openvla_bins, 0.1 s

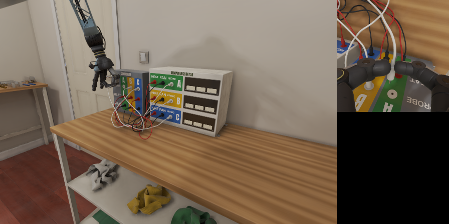R -340 -153 1001, 27 92 29, -86 9 50, 4, tips 0 -15 156, 30 126 155, 0 12 158, -30 125 157. Camera 1222, 3 -94 -33

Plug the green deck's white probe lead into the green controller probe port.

132 129 136 128 128 128 0 128 128 128 128 128 128 128 128 128 128 128 128
